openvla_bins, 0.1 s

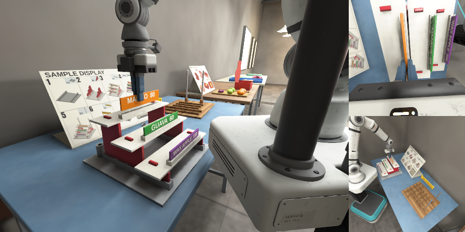R -109 -59 482, -1 95 32, 85 18 -49, 4. Base. Camera 1100, 1 -95 -32

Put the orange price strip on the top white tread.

128 129 129 131 129 126 0 128 128 128
